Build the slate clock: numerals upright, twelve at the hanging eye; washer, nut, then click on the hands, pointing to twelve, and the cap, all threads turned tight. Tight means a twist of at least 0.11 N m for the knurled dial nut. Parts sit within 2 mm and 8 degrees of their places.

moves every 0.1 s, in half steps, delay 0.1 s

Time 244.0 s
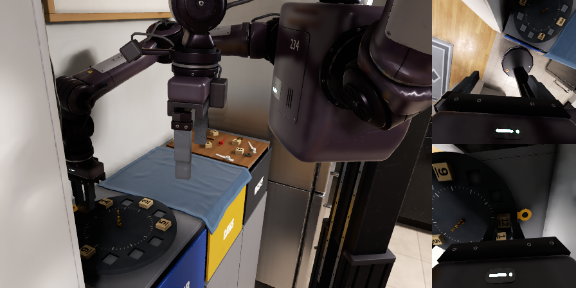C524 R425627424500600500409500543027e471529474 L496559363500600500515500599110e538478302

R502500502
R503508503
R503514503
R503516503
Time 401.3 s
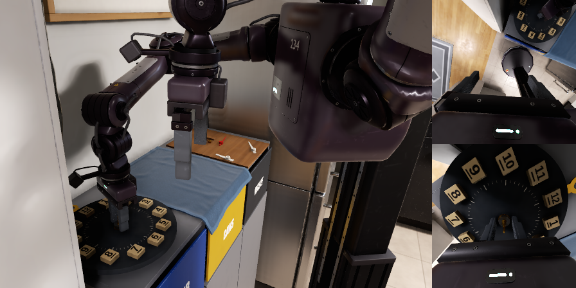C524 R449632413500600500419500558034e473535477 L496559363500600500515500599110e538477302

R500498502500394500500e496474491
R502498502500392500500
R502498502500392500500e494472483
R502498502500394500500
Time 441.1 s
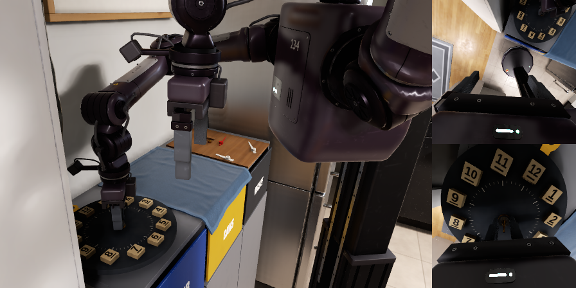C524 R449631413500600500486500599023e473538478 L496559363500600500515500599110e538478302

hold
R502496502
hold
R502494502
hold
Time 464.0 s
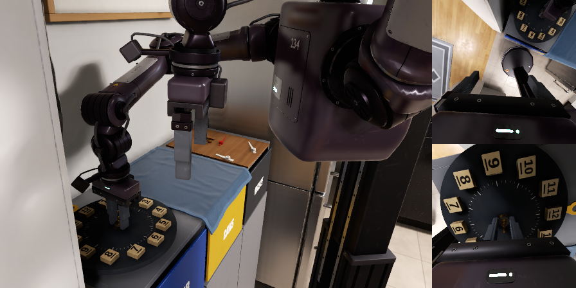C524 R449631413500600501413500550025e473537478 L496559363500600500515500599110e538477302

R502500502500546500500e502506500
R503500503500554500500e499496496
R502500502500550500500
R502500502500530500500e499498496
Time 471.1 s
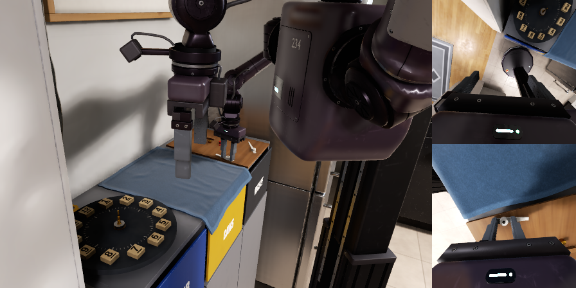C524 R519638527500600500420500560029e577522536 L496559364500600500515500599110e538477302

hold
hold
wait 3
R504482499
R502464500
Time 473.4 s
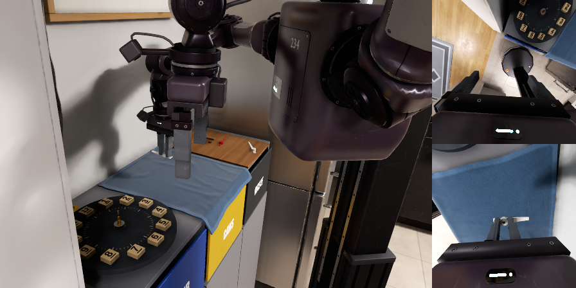C524 R464619482500600501415500552017e507525532 L496559364500600500515500599110e538477302

R477492386
R477492386498496500500e411490423
R479492388498494500500e418482418
R477490388e426476408
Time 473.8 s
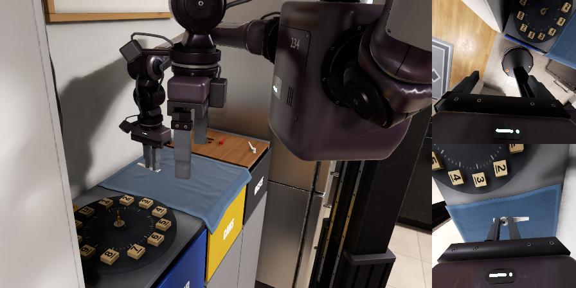C524 R459617457500600500413500549017e488524516 L496559364500600500515500599110e538477302

R477492388500496500500e433476400
R477492388500494500500e442478396
R479494396e457480397 Le498502500
R481496406498496502500e469486405
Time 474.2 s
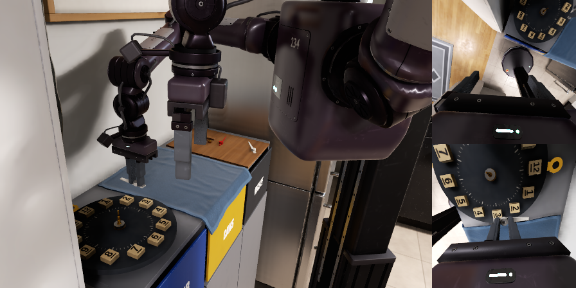C524 R453616432501600500411501546017e475518493 L496558363500600500515500599110e538477302

R485498421e479500425
R486498438498498500500e486508436
R493510459500498500500
R497516478
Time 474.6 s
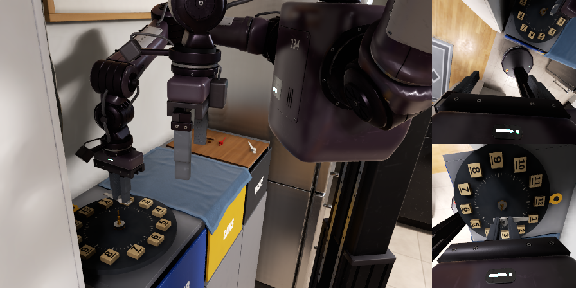C524 R449616415500600500410500544017e472519478 L496559363500600500515500599110e538477302

R498510492
R500502500
hold
hold
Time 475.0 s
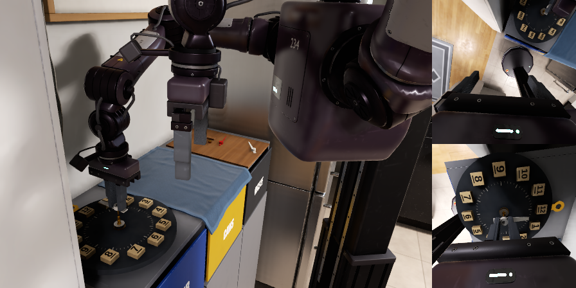C524 R449618413500600500410500544017e472520477 L496559363500600500515500599110e538477302

hold
hold
R501500504
R501500506
hold
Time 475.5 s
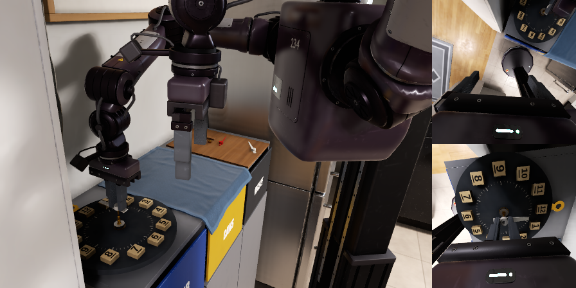C524 R449618413500600500410500544017e472520477 L496559363500600500515500599110e538477302

hold
hold
R502510500
R502522498500498500500
R504528499
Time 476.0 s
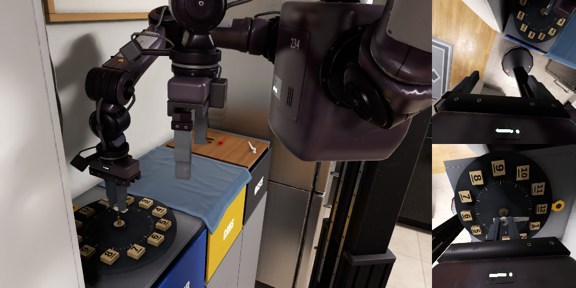C524 R449620413500600500410500543017e472522477 L496559363500600500515500599110e538477302

R502524502
R502520502
R502514502
R502510502
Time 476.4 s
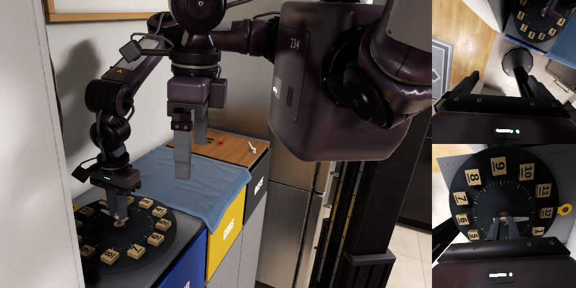C524 R449625413500600501410500543017e471524476 L496559363500600500515500599110e538477302

R502508502
hold
hold
hold
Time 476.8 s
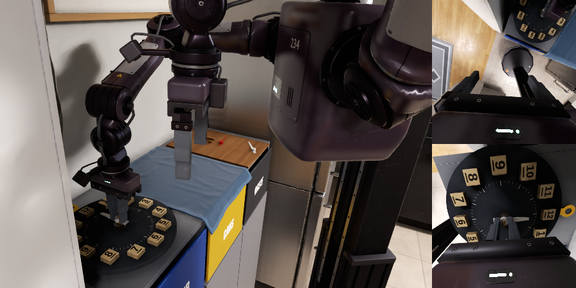C524 R449627413500600500410500543017e471525475 L496559363500600500515500599110e538477302

R502502502
R502504502
R502504502
R502502502
R502502502
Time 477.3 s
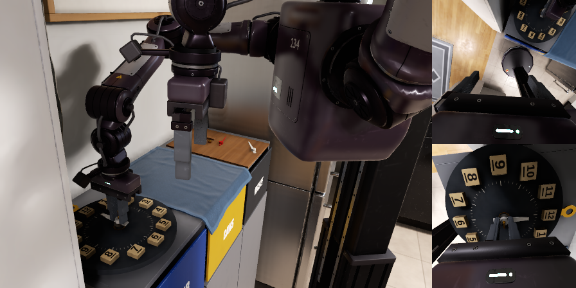C524 R449628413500600500410500543017e471526475 L496559363500600500515500599110e538477302

R502504502
R502506502
R502510502
R502514502
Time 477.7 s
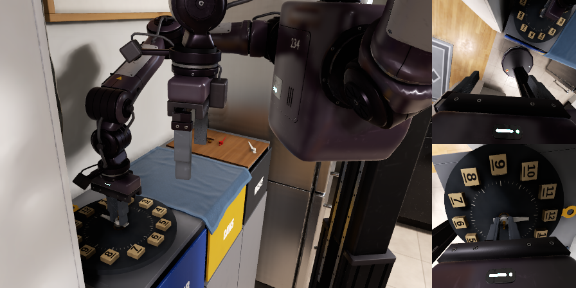C524 R449629413500600500410500543017e471526475 L496559363500600500515500599110e538477302

R502518502
hold
hold
R503510503
R503504503
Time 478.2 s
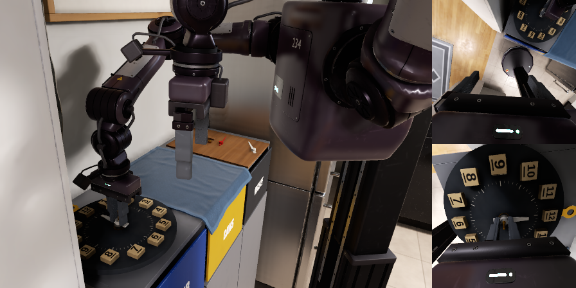C524 R449629413500600500410500543017e471526475 L496559364500600500515500599110e538477302

R502498502
R502494502
hold
hold
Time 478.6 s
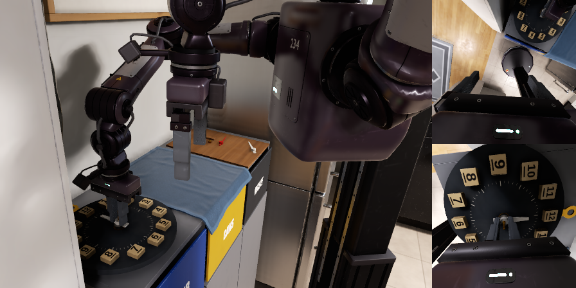C524 R449629413500600500410500543017e471526475 L495559363500600500515500599110e538477302

R502496502
R502498502500500500510
hold
hold
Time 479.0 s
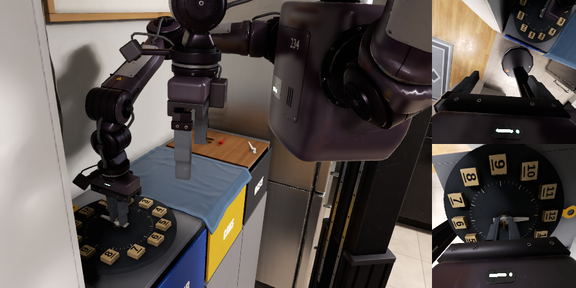C524 R449629413500600500410500543017e471526475 L496559363500600500515500599110e538477302

hold
hold
hold
R502496502
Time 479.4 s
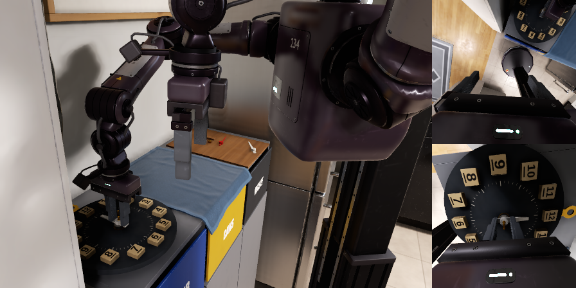C524 R449629413500600500410500543027e471526475 L496559363500600500515500599110e538477302

R502480502
R503460503
R504444509e501468514
R506438519500502500500e504460526
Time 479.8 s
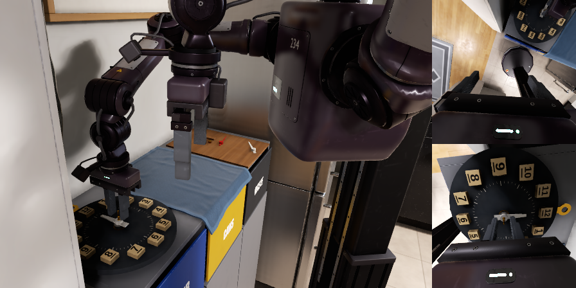C524 R449621414500600500410500543027e472522477 L496559363500600500515500599110e538477302

R514452554500508500500
R524474589500512500500
R529492610500516500500
R531500620500518500500e541498603
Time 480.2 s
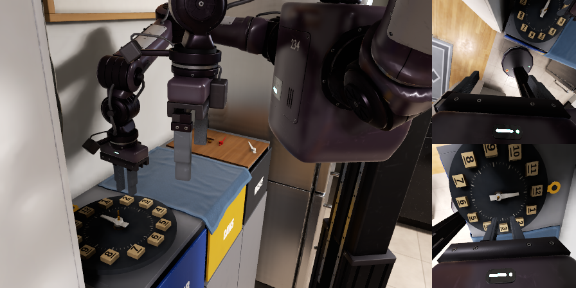C524 R453614431500600500414499551027e476518495 L496559363500600500515500599110e538478302

R531504622500518498500e551498599
R530506618500520498500e561502599
R532506618500520500500e569504591
R530504618502518500500
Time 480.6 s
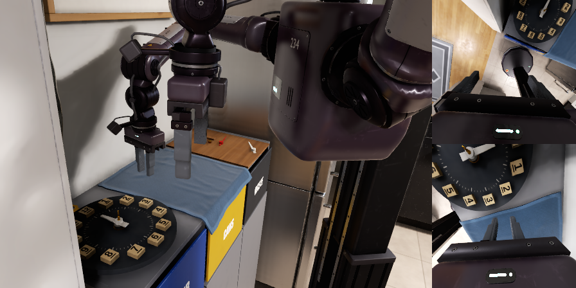C524 R460615458500600500422500563027e491518518 L496559364500600500515500599110e538477302

R530504616502518500500
R532506618500520500503
R532506618500520500500
R530504618502518500500
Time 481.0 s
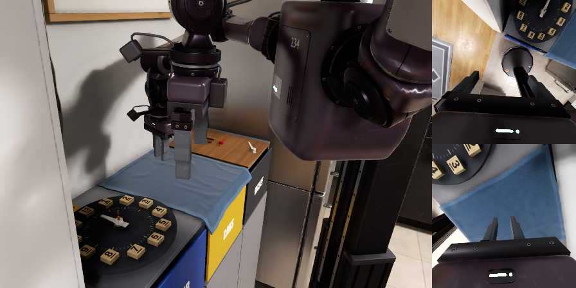C524 R466617484500600500432500574027e513521535 L496559364500600500515500599110e538477302

R534504615502518500500
R537504613500520500500
R551504608500520500500
R565506600502520500500
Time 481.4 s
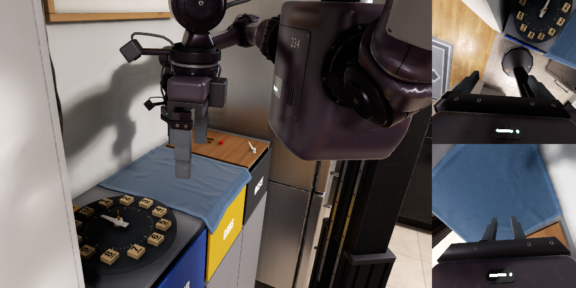C524 R475618510500600499444501583030e537526542 L496559364500600500515500599110e538477302

R581506589502520500500
R593504576500518500500e610490496 Le497500505
R602502561500518502500e606468489
R610502553502520500500e607462476
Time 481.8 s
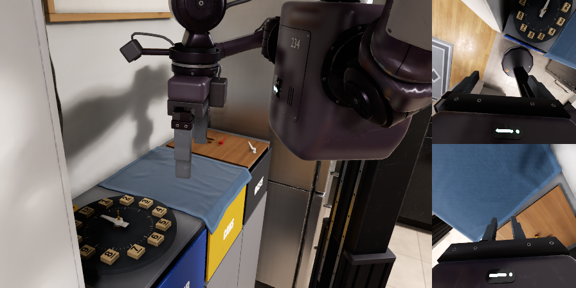C524 R495620528500600499457501590030e562524541 L496558364500600500515500599110e538477302

R611502547502520500500e601474467
R612504545502518500500e601480457
R613504547500518500500e597480450
R613506547500518500500e586480446
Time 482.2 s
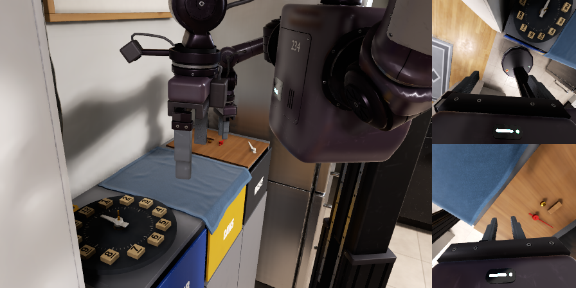C524 R520620538500600500471500596030e585518532 L496558364500600500515500599110e538478302

R608510544500518500500e565464451
R601514539500518500500e535442464
R583520533500514500500e506440482
R562528523500510500500e487454499
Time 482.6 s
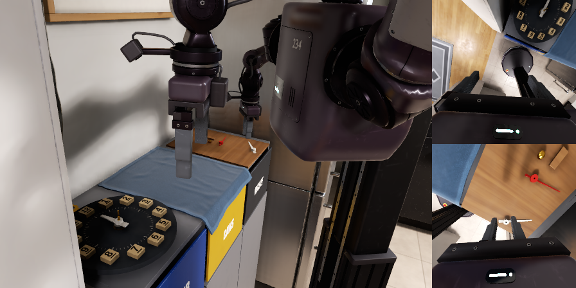C524 R541624548500600500483500599030e594508524 L496558364500600500515500599110e538477302

R536532513e476476511
R513532505e471492519
R502520500e482496512
R502506498502502500500
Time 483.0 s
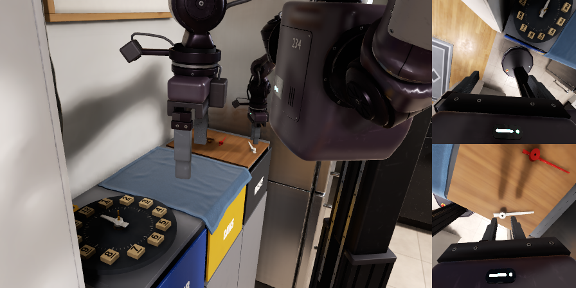C524 R546631550500600500485500599030e589504526 L496559364500600500515500599110e538477302

R503498497
R503496497500500500500
hold
hold
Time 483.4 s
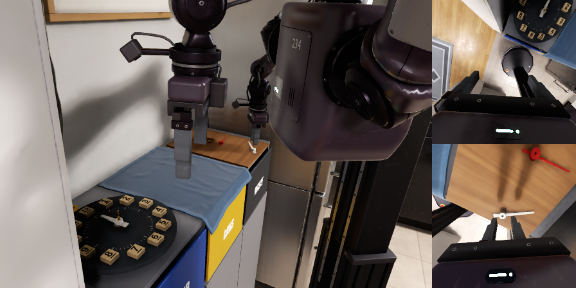C524 R546630549500600500486500599030e589504526 L496559364500600500515500599110e538477302

R501500496
R502502491e491490504
R503508493e482492510
R503516495e482498512
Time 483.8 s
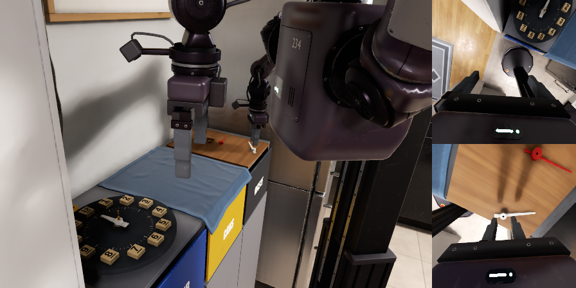C524 R546632549500600500486500599030e587503528 L496559364500600500515500599110e538477302

R503520497e486506511
R502520500
R502518500
R504514499
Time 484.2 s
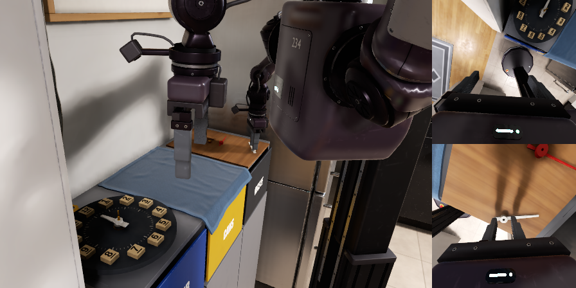C524 R546636549500600500486500599030e584505530 L496559364500600500515500599110e538477302

R502510498
R502506498
R502502498
hold
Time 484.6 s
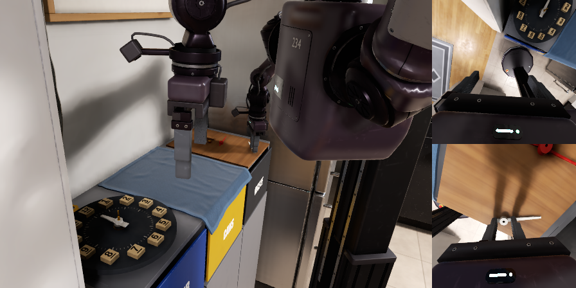C524 R546638549500600500486500599030e584506531 L496559364500600500515500599110e538477302

hold
R502498500500500500479
hold
hold
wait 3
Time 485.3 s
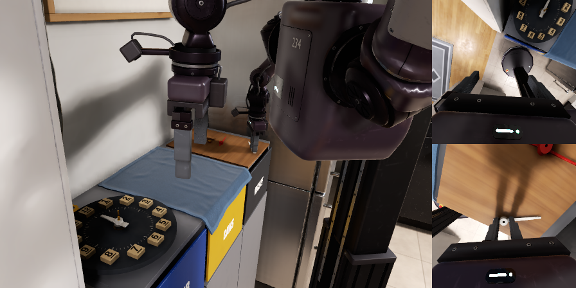C524 R546638549500600500486500599017e584506531 L496559364500600500515500599110e538477302

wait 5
R502500498
R503500495
hold
hold
hold
R502482498
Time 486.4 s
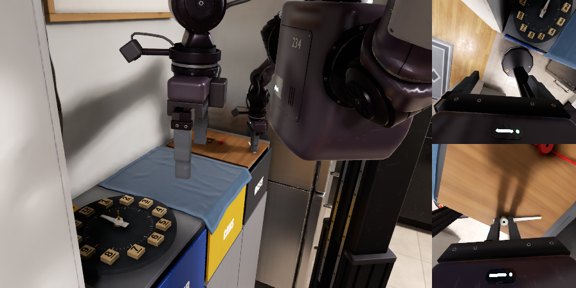C524 R546638548500600500486500599017e584506531 L496559364500600500515500599110e538477302

R501464496
R494448493500498500500e499458486
R481440490500496500500e477440491
R452448478500492500500e464452502
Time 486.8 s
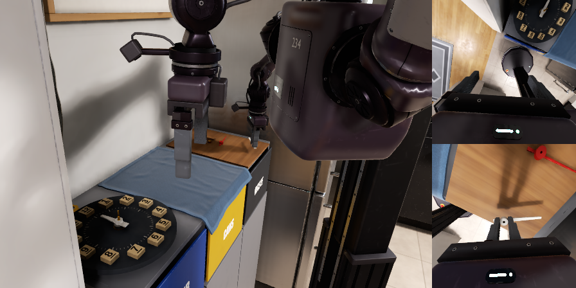C524 R545629548500600500485500599017e583497528 L496559364500600500515500599110e538477302

R420460464500486500500e464480512
R403474458500484500500
R396486455498482500500
R392492454498480500500
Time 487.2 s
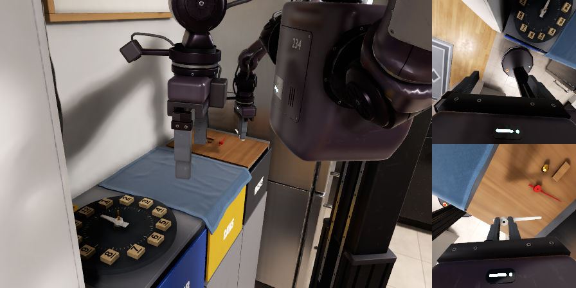C524 R526622540500600500475500597017e573497533 L496559364500600500515500599110e538477302

R394494454500480500500
R392494454500482502500e428552534
R393494452500482502500e423558529
R396494447502480500500e415562525
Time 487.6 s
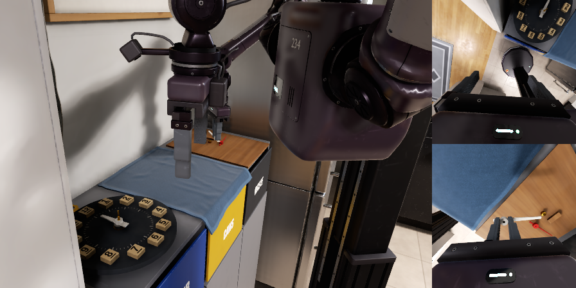C524 R501621530500600500460500592017e557507540 L496559364500600500515500599110e538477302

R398492439500480500500
R408492426500482502500
R421494413500482502500
R437492401500480500500
